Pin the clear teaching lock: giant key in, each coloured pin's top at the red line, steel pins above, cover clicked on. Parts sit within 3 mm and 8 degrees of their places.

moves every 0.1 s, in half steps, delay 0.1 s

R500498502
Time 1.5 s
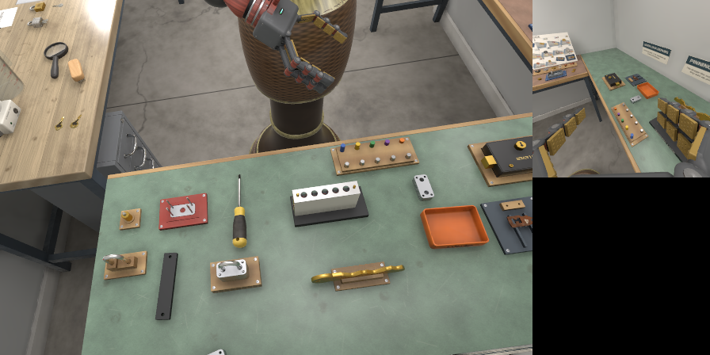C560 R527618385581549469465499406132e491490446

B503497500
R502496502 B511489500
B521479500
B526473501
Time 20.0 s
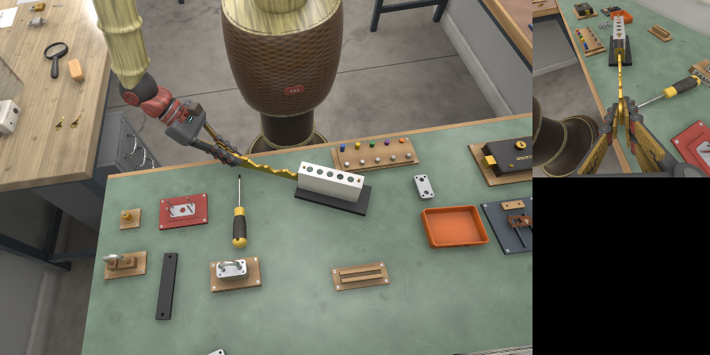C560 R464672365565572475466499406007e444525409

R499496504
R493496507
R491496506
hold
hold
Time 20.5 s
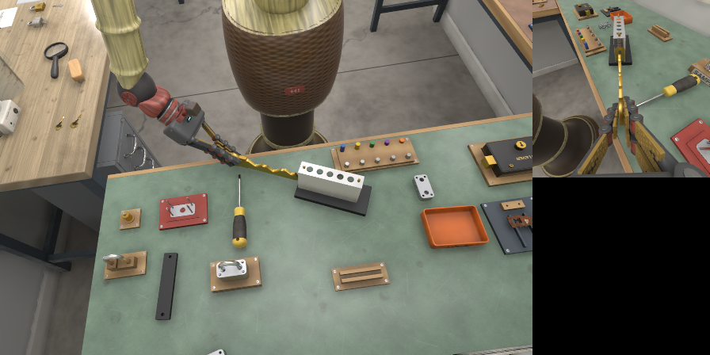C560 R462673366566571475466499406007e443525409

hold
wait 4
R502496500
R506496499
R510494500
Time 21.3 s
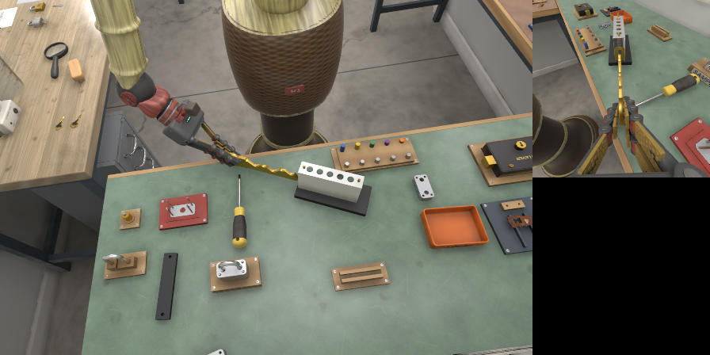C560 R462673366566571475466499406007e443525409

R512494500
R510494500
R508496500
hold
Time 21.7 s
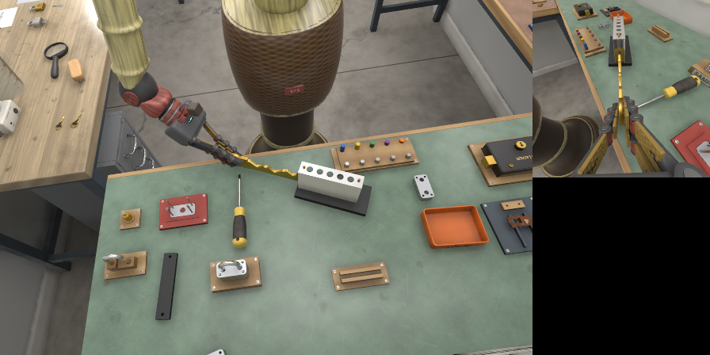C560 R464672365565572475466499406007e444525409

hold
R499496504
R492496509
R490496508
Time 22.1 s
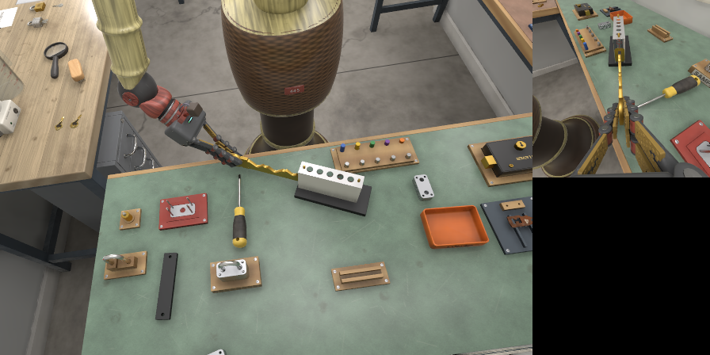C560 R463672365565572475466499406007e444525409

hold
hold
hold
hold
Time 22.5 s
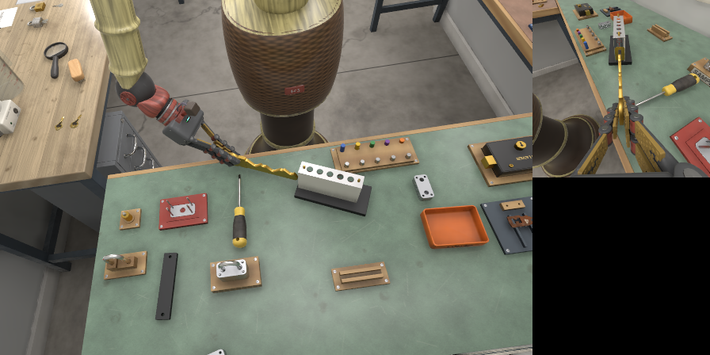C560 R462673366565571475466499406007e442525410

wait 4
R502496500
R504496501
R508494500
R510494500
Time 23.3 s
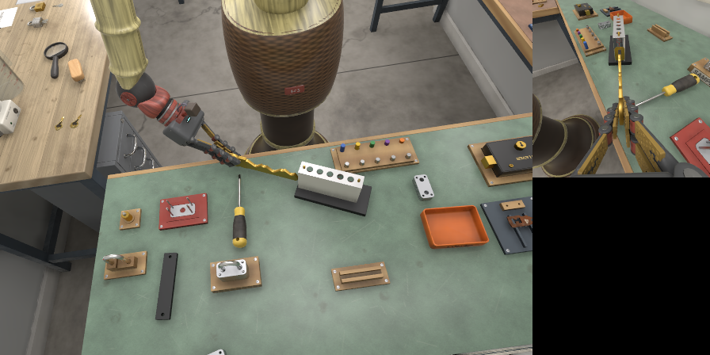C560 R462673366566571475466499406007e443525409

R511494498
R510496500
Re496500489
R508496502
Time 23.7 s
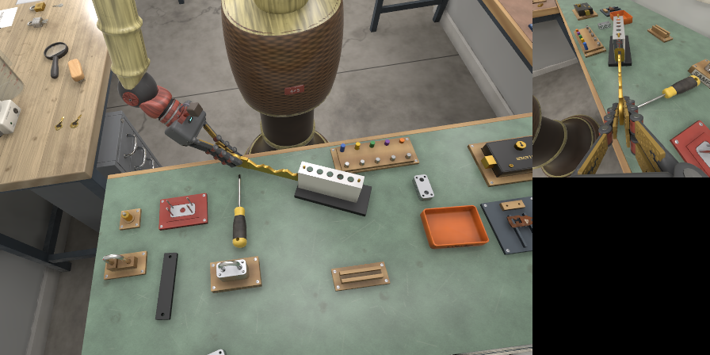C560 R464672365565572475466499406007e444525409

hold
hold
R499496504
R493496507
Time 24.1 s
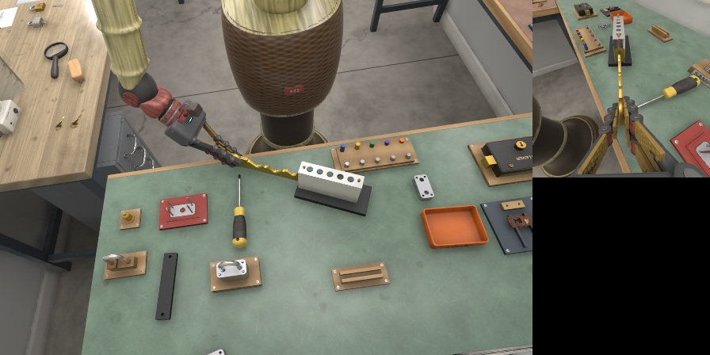C560 R464672365565572475466499406007e444525408

R490496508
hold
hold
hold
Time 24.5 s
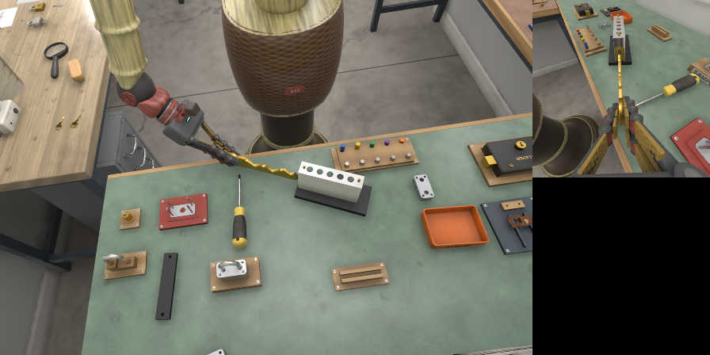C560 R462673366566571475466499406007e442525409

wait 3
R502494500
R502494498
R506496499
R510496500
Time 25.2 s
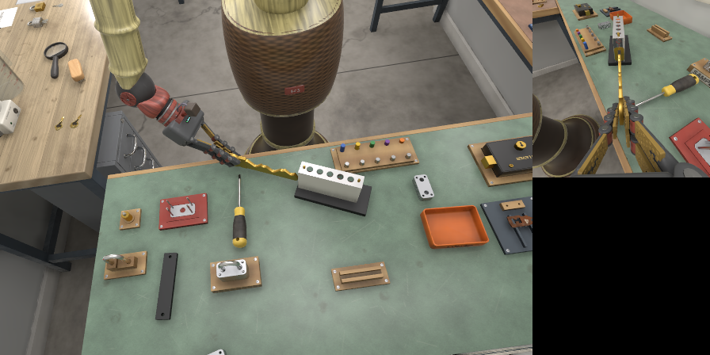C560 R462672365565571475466499406007e442525409

R510496500
R511494498
hold
hold
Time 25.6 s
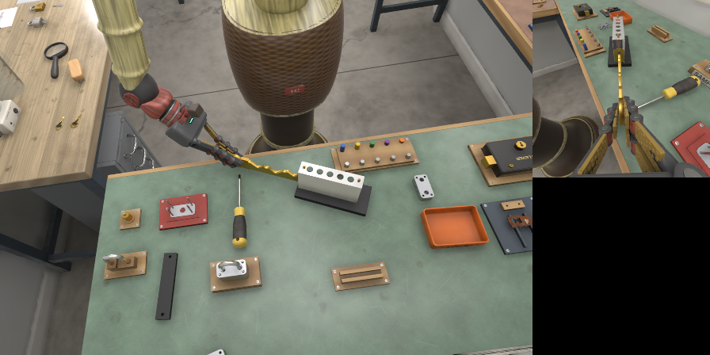C560 R464673364565571475466499406007e443525408

hold
R521498496
R543502490500500498500
R558502483
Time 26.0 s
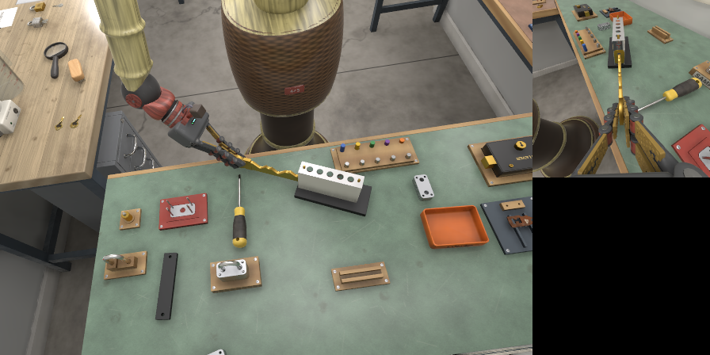C560 R467673364566571475466499406008e444525408

R563498480
R563494480
R563496482
R563496480
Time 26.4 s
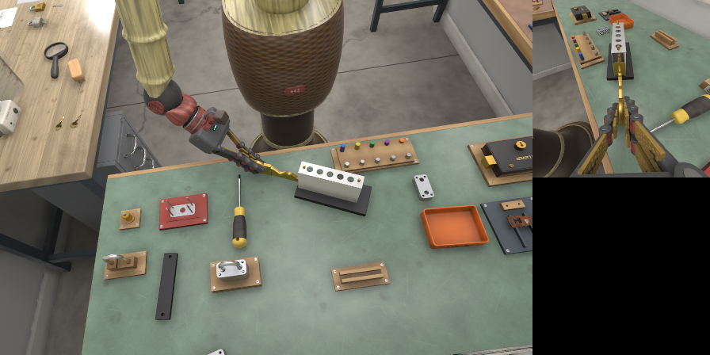C560 R480674359566572476466500406008e452525403

R561496479
R552496484
R543498488
R534498490
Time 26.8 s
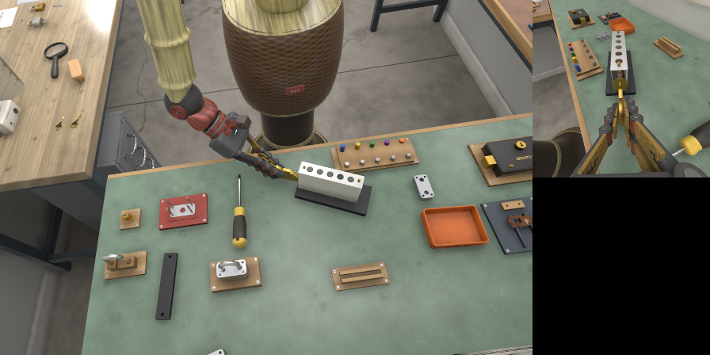C560 R492673354566571476466499406008e461524399

R528498493
R517498497
hold
hold
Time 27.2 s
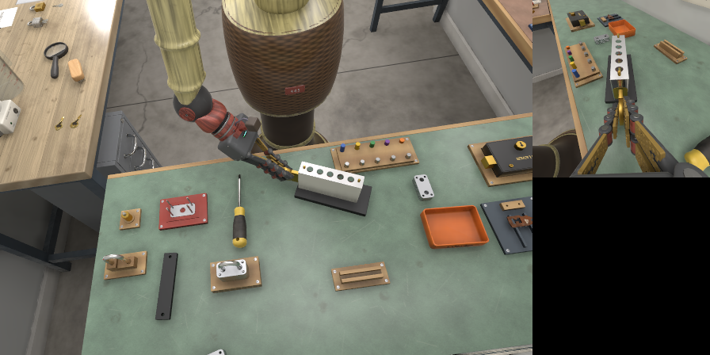C560 R496673353566571476466499406008e464524397

hold
R506498499
R510498500
R510498500
hold
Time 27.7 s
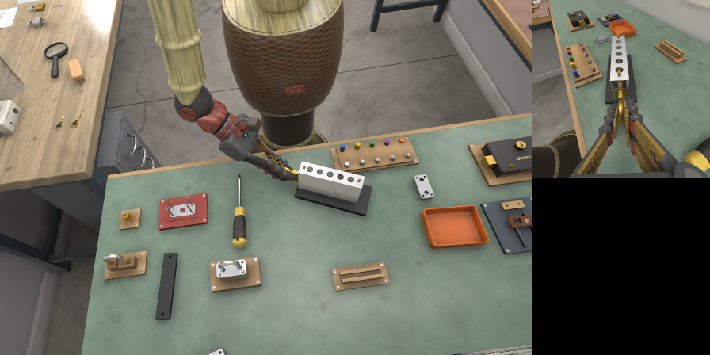C560 R496673353566571476466500406007e465524397

hold
R506498501
R504498501500500500512
hold
hold
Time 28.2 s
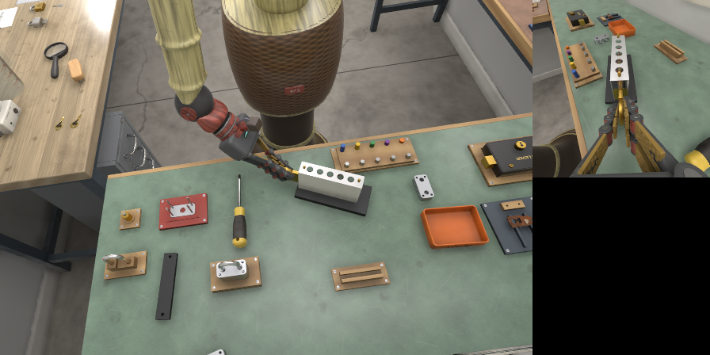C560 R496673353565572476466500406007e465524397

hold
hold
hold
hold
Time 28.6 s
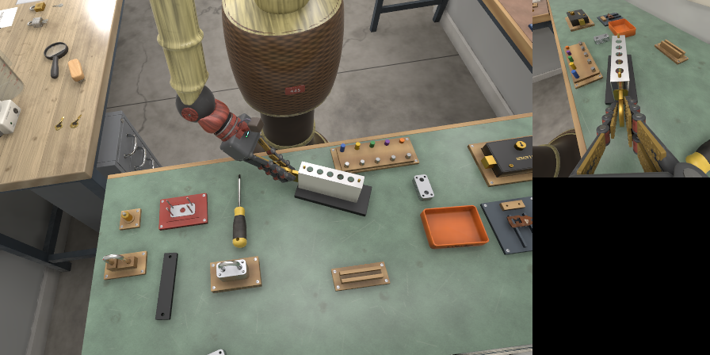C560 R497674353565572476466500406017e465524397

hold
R499496504
hold
hold
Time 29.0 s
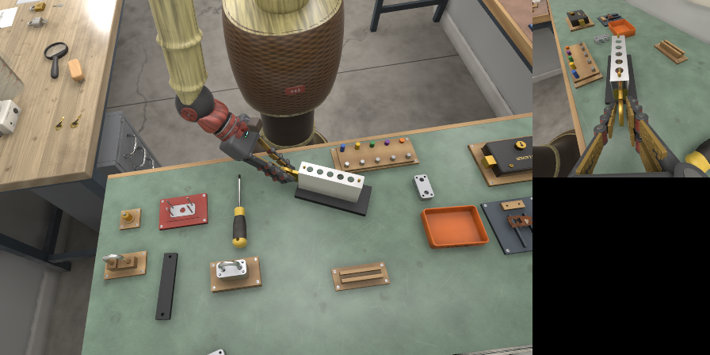C560 R497673353565572476466500406020e465524397

hold
hold
R484478507500500500504
R469456514
R463432521499498504500
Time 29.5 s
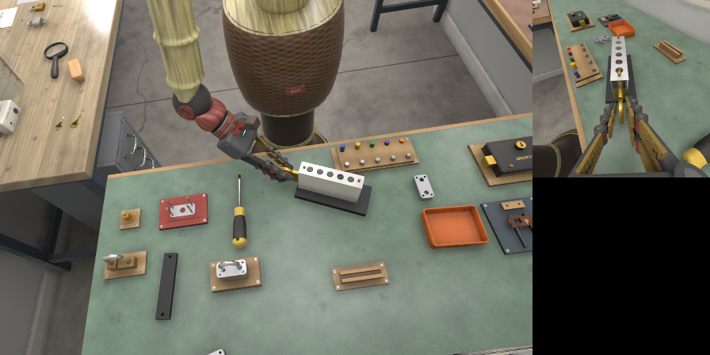C560 R494671353565572476465500406020e464523398

R473418523502494513500
R498408518504488523500
R530412514504482529500
R558434515504480531500
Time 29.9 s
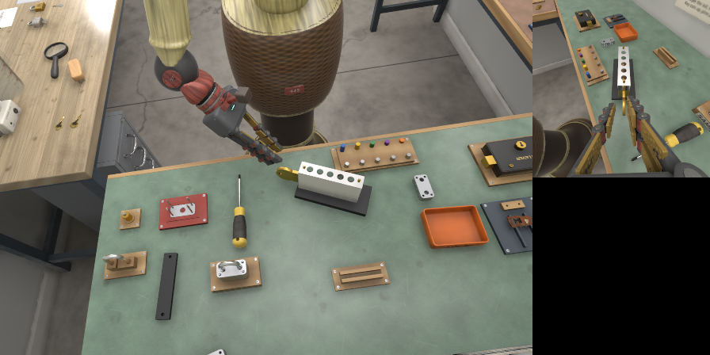C560 R491654357558579480471497404024e469507410

R575460521506480532500
R587482525506482532500
R595494527504482531500
R600500530504482531500
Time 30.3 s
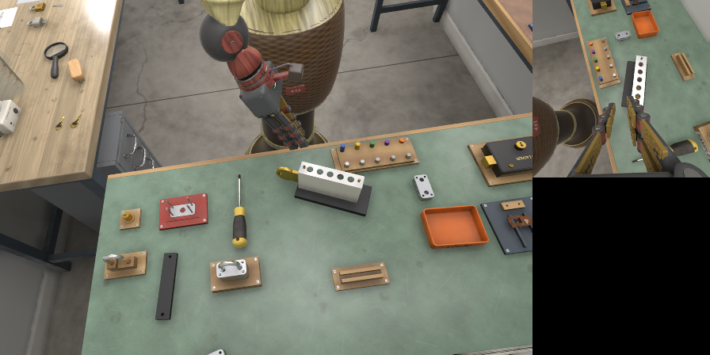C560 R507647361540591490485495401024e488494419

R600500530504482531500
R600500530504482529500
R599502527504484529500
R593510524504484529500
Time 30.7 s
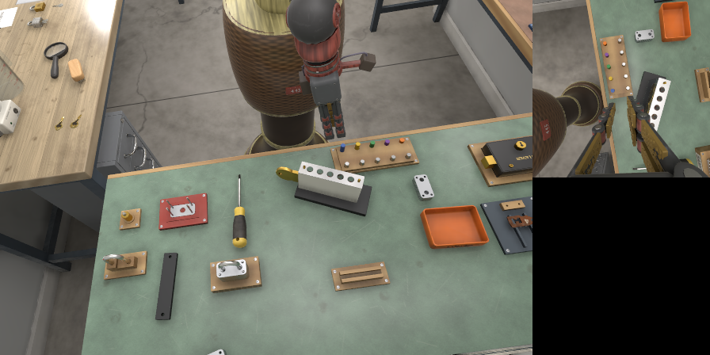C560 R529648367518598496499496400024e507490422

R587522525504484529500
R577542523502488521500
R565560521502494509500
R548568517
